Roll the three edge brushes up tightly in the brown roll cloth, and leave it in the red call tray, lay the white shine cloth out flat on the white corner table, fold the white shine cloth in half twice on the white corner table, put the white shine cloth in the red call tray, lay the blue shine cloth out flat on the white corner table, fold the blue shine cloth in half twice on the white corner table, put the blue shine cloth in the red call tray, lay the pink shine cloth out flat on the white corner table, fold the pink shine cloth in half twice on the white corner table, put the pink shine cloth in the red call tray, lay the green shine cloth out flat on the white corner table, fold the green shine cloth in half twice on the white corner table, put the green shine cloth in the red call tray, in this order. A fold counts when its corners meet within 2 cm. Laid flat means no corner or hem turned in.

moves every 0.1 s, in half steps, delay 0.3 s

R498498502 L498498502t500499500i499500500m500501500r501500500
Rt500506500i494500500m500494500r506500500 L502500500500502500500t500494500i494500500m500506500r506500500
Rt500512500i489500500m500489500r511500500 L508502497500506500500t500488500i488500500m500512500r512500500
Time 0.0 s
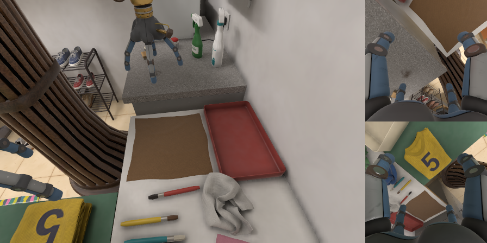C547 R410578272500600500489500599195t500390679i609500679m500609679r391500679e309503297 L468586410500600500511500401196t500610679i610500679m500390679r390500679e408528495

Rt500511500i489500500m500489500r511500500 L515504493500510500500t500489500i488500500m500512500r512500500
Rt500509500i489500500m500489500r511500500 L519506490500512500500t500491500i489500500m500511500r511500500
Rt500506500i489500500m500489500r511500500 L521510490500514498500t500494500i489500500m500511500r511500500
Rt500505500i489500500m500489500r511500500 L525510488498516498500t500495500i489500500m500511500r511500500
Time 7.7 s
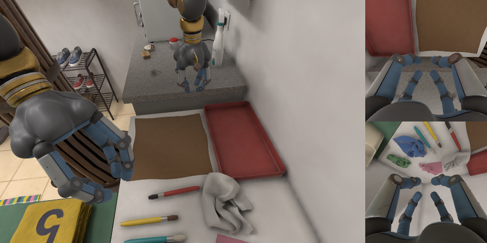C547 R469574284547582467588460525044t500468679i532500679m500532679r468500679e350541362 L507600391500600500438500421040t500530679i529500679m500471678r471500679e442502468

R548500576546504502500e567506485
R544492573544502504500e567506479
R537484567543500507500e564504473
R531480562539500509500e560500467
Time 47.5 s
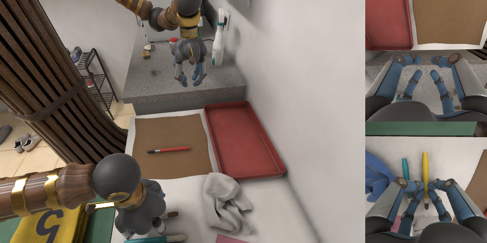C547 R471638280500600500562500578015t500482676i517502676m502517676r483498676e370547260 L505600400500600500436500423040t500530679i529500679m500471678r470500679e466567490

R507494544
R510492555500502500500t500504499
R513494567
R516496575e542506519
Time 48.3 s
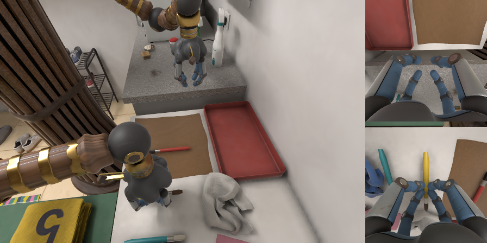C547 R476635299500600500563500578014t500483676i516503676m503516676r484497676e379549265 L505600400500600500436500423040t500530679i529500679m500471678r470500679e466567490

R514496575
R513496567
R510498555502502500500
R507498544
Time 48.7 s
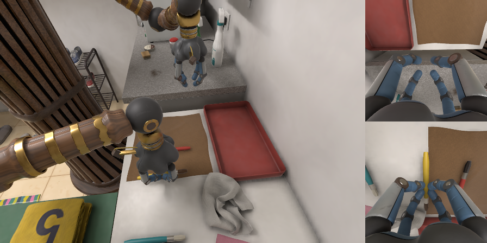C547 R480634317500600500564500577014t500483676i516503676m503516676r484497676e388552270 L505600401500600500436500423040t500530679i529500679m500471678r470500679e466567490

R503502534
R500508526
R500512522
R502514520
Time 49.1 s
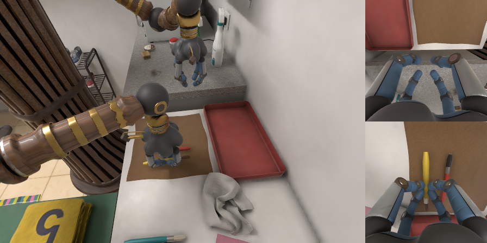C547 R482634328500600500564500577014t500483676i516503676m503516676r484497676e393554275 L505600401500600500436500423040t500530679i529500679m500471678r470500679e466567490

R501514516
R499510510
R498504506
hold
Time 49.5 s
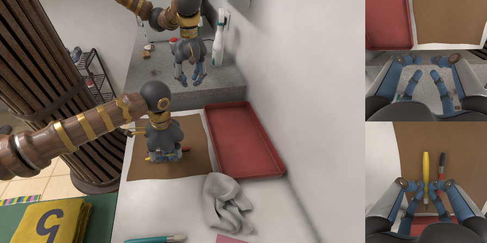C547 R483637333500600500564500577014t500483676i516503676m503516676r484497676e395556277 L505600401500600500436500423040t500530679i529500679m500471678r470500679e466567490

hold
hold
R498502500
R498504500
R498506500e508496503
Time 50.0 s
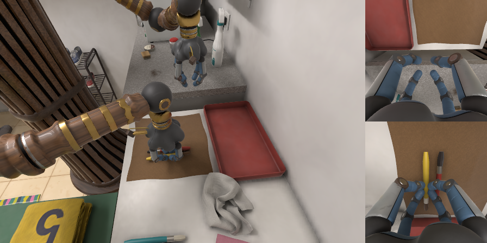C547 R483638334500600500564500577014t500483676i516503676m503516676r484497676e395556278 L505600401500600500436500423040t500530679i529500679m500471678r470500679e466567490

R498508502
R496510502498500500500
R496510500
R498506500
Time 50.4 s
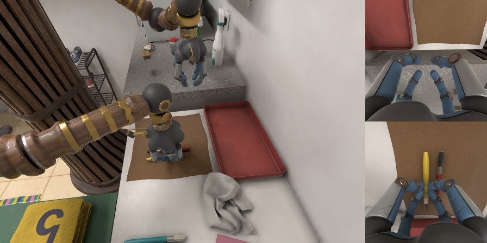C547 R483640334500600501564500577014t500483676i516503676m503516676r484497676e395556278 L505600401500600500436500423040t500530679i529500679m500471678r470500679e466567490

R498504500
R496502500500500498500
hold
R498500502
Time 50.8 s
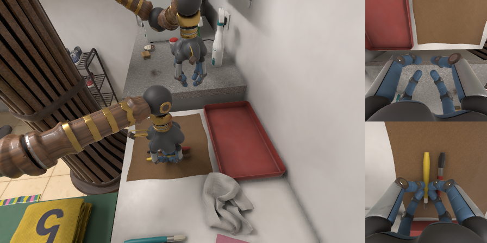C547 R483642334500600500564500577013t500483676i516504676m503516676r484497676e395557278 L505600401500600500436500423040t500530679i529500679m500471678r470500679e466567490

hold
hold
Rt500499500i496496498m497497498r503503498
Rt500494502i505496501m497505501r495503501
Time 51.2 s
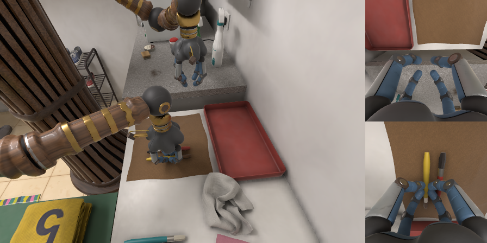C547 R483642334500600500564500577013t500484676i516504676m503516676r484497676e395557278 L505600401500600500436500423040t500530679i529500679m500471678r470500679e466567490

Rt500490503i511496503m497510503r490503503
Rt500490503i512497503m498511503r489504503
Ri509498503m499508503
R498498500i503500501r497501501
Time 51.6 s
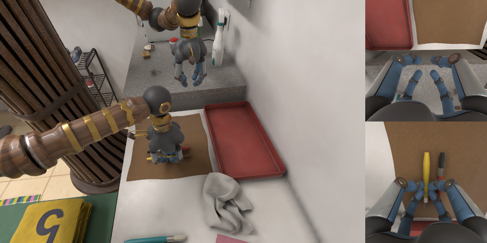C547 R483642334500600500564500577022t500478677i520501677m501520676r480499677e395557278 L505600401500600500436500423040t500530679i529500679m500471678r470500679e466567490

Rm500501500
hold
Rt500501500
hold
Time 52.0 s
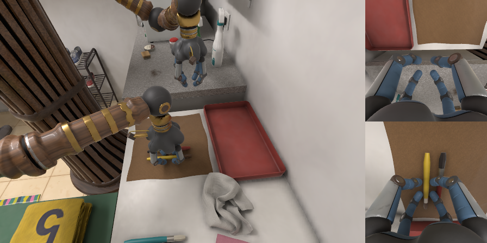C547 R482642334500600500564500577036t500472679i528500679m500528679r473501679e395557278 L505600401500600500436500423040t500530679i529500679m500471678r470500679e466567490

hold
hold
hold
R498490500
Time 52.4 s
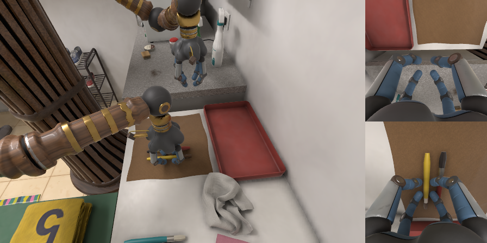C547 R482642334500600500564500577035t500473679i528500679m500527678r473500679e395557278 L505600401500600500436500423040t500530679i529500679m500471678r470500679e466567490

R498482500
R498476500
R498472500
R500472500
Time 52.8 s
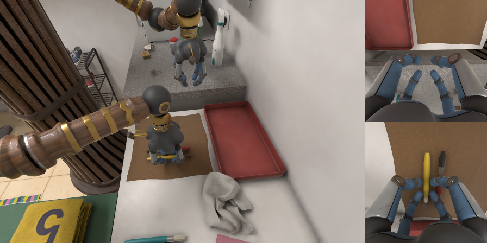C547 R482640334501600500564500577034t500473679i528500679m500527678r473500679e395556278 L505600401500600500436500423040t500530679i529500679m500471678r470500679e466567490

R500476498t500497500i502500500m500502501r498500500
R497482492
R497484484m500502500
R496486472
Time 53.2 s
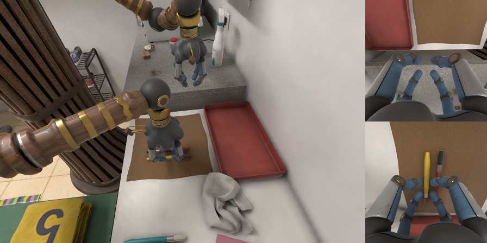C547 R483635334501600500564500577035t500473679i528500679m500528679r472500679e395555277 L505600401500600500436500423040t500530679i529500679m500471678r470500679e466567490

R495488460
R496488448e486482479
R495488438
R492490430
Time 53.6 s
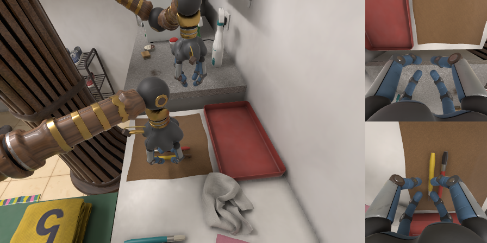C547 R482632327501600500564500577039t500470679i529500679m500529679r471500679e392553274 L505600401500600500436500423040t500530679i529500679m500471678r470500679e466567490

R492490426
R494490422500500502500
R494490420e482480479
R494492422e480480480
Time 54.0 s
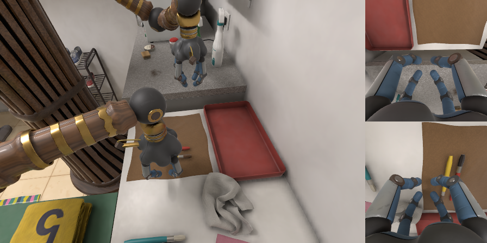C547 R481630312501600500564500577040t500470679i529500679m500529679r471500679e386549268 L505600401500600500436500423040t500530679i529500679m500471678r470500679e466567490

R494492424e481484483
R494492428e485486487
R495494432e487488489
R493496442e491488491
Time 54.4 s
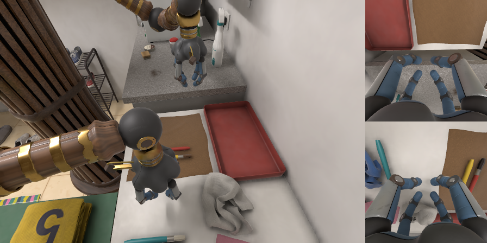C547 R480629295500600500564500577040t500470679i529500679m500529679r471500679e381546263 L505600401500600500436500423040t500530679i529500679m500471678r470500679e466567490

R494498450
R496502456
R497504460
R497510462
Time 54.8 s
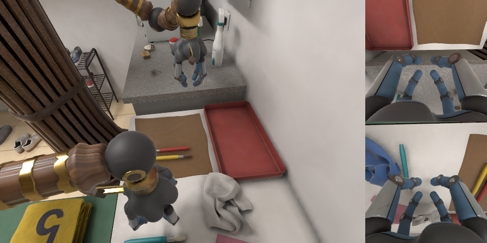C547 R479628281500600500564500577040t500470679i529500679m500529679r471500679e378543261 L505600400500600500436500423040t500530679i529500679m500471678r470500679e466567490

R497514466
R496518470
R496516472
R498514478
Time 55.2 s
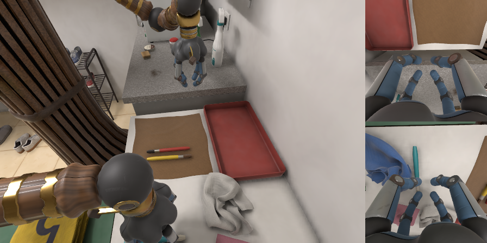C547 R479631272499600500564500577040t500470679i529500679m500529679r471500679e376543260 L505600400500600500436500423040t500530679i529500679m500471678r470500679e466567490

R499508486
R498504496
hold
hold
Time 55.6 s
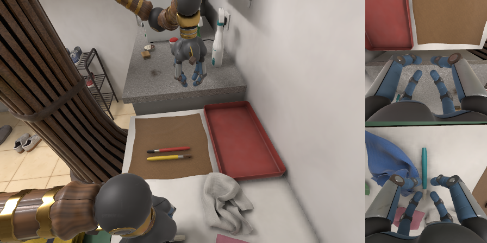C547 R479634267499600500564500577040t500470679i529500679m500529679r471500679e376544261 L505600400500600500436500423040t500530679i529500679m500471678r470500679e466567490

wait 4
R500496504
hold
hold
hold
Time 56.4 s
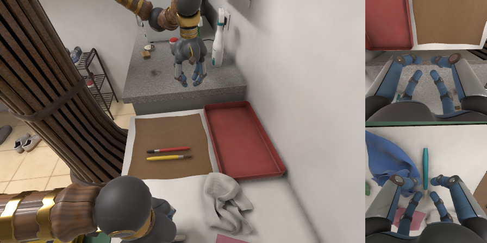C547 R479635267500600500564500577040t500470679i529500679m500529679r471500679e376544261 L505600400500600500436500423040t500530679i529500679m500471678r470500679e466567490

R504502504
R510506503
R516508503
R518508505
R516510505500500498500
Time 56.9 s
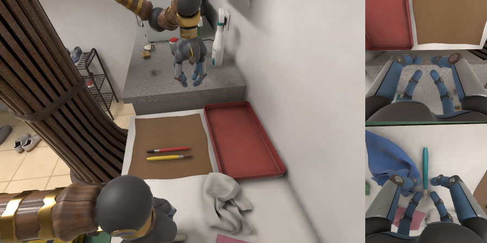C547 R480635267500600500564500577040t500470679i529500679m500529679r471500679e377545262 L505600400500600500436500423040t500530679i529500679m500471678r470500679e466567490

R512512503e521500508
R506512502
R502510502
R500514502
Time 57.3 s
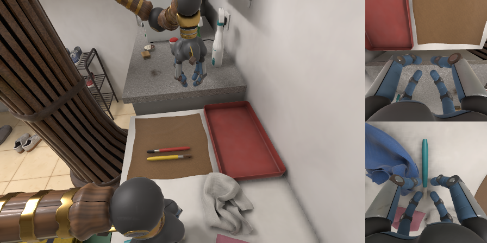C547 R484638267500600501564500577040t500470679i529500679m500529679r471500679e381545263 L505600400500600500436500423040t500530679i529500679m500471678r470500679e466567490

R500514500
R498510502
R498504502
R498502502
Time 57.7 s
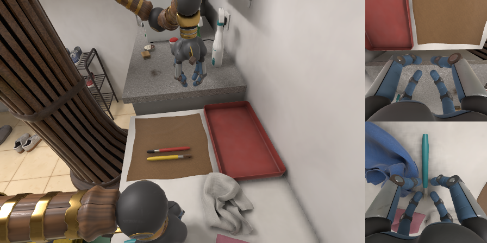C547 R484641267500600500564500577040t500470679i529500679m500529679r471500679e382546264 L505600400500600500436500423040t500530679i529500679m500471678r470500679e466567490

hold
hold
Rt500503500i496500500m500498500r503500500
Rt500509500i491500500m500492500r509500500
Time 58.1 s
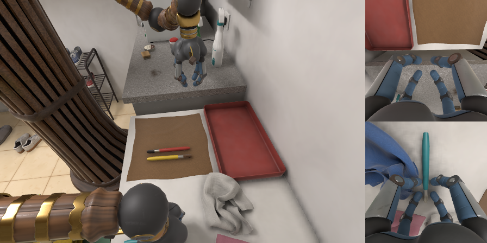C547 R484643267500600500564500577039t500470679i529500679m500529679r471500679e382547265 L505600400500600500436500423040t500530679i529500679m500471678r470500679e466567490

Rt500512500i488500500m500489500r512500500
Rt500505500i494500500m500489500r506500500
Rt500500499i499500499m500494499r506500499
Rt500506497i491499496m499494496r507500496
Rt500511495i486499493m499489493r513500493
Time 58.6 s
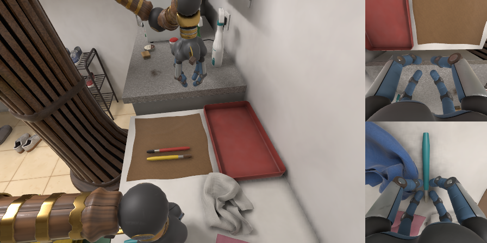C547 R484643267500600500564500577024t500479680i522501680m500523679r479500680e382547265 L505600400500600500436500423040t500530679i529500679m500471678r470500679e466567490

Rt500514494i481499491m499485491r517501491
hold
Rt500509495i485496492m497489494r511503494
R498500502t500507497i489495494m497491496r508503496
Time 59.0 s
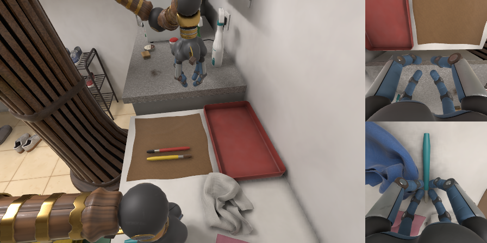C547 R484643267500600500564500577018t500481678i520503679m502518677r483498677e382547265 L505600400500600500436500423040t500530679i529500679m500471678r470500679e466567490

Rt500508496i488495493m497490495r509503495
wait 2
R498494504
R499486508
R499478510
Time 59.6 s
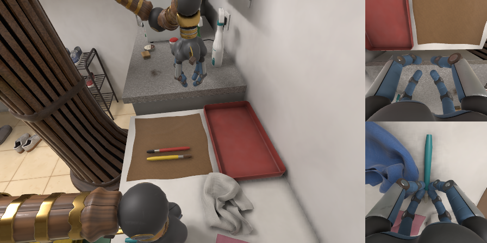C547 R484642267500600500564500577013t500483678i516505677m503516676r486497676e382547265 L505600401500600500436500423040t500530679i529500679m500471678r470500679e466567490

R499472512
R499474512r510505495
R499478516
R500484524
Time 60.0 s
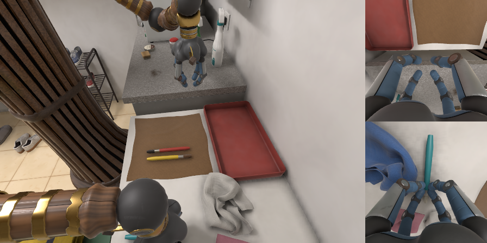C547 R484639269500600500564500577012t500484678i516505677m503516676r487496676e382546264 L505600400500600500436500423040t500530679i529500679m500471678r470500679e466567490

R501488534
R502492546e516498505
R503492558
R504490570
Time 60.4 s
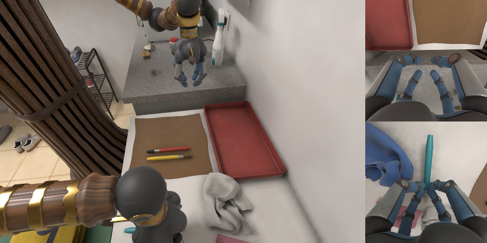C547 R485635273500600500564500577012t500484677i516505677m503516676r487496677e382545264 L505600400500600500436500423040t500530679i529500679m500471678r470500679e466567490

R502492580
R505492586
R507492590i489495494m497489494r510506494e534506521
R505494592e538504523
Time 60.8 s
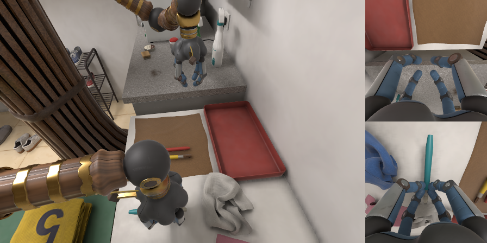C547 R485634288500600500564500577012t500484677i516505677m503516676r487496677e384547265 L505600400500600500436500423040t500530679i529500679m500471678r470500679e466567490

R505496592500502502500e538508525
R505496590i488495493m496490494r509504494
R507494586
R504494580
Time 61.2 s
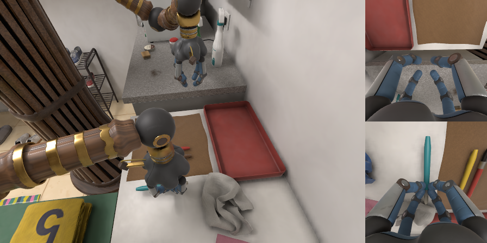C547 R487633308500600500565500576011t500485677i516505677m504515676r487496676e391548270 L505600401500600500436500423040t500530679i529500679m500471678r470500679e466567490

R504496572
R503498562e530504524
R502498552e526502520
R501502540e520506519
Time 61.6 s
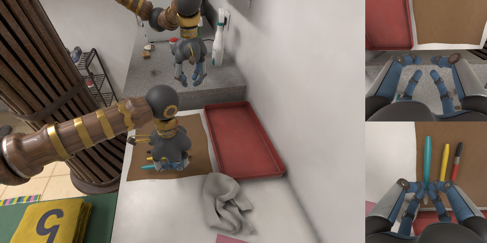C547 R488632325500600500565500576010t500485677i516505677m503515676r487496676e397551275 L505600401500600500436500423040t500530679i529500679m500471678r470500679e466567490

R501508534e518508519
R502512528500502498500
R502514526
R500514520
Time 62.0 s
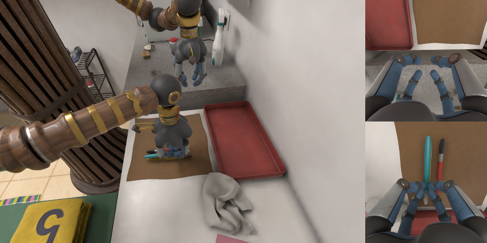C547 R489633335499600500565500576010t500485677i516505677m503515676r487496676e401552279 L505600401500600500436500423040t500530679i529500679m500471678r470500679e466567490

R499512514
R499506510
hold
hold
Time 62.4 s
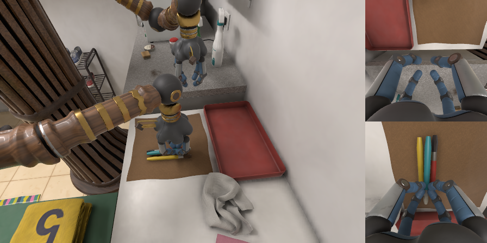C547 R490637339500600500566500575010t500485677i516505677m503515676r487496676e403554282 L505600401500600500436500423040t500530679i529500679m500471678r470500679e466567490

hold
hold
R498498500
R498498498
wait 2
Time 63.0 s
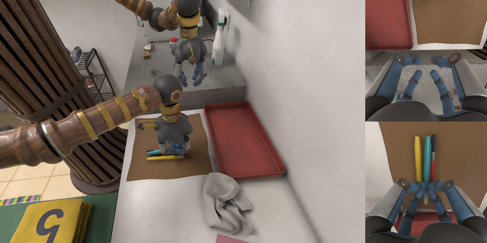C547 R490637340500600500566500575011t500485677i516505677m503515676r487496676e403554282 L505600401500600500436500423040t500530679i529500679m500471678r470500679e466567490

hold
R498500500
R498502500500498500500
R498504500
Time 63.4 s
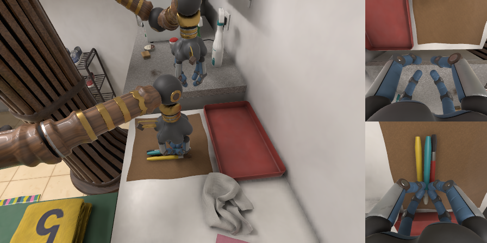C547 R490637339500600500566500575010t500485677i516505677m503515676r487496676e403554282 L505600401500600500436500423040t500530679i529500679m500471678r470500679e466567490

R498504502500498500500
R498504502
R498504500500498500500
R498504500
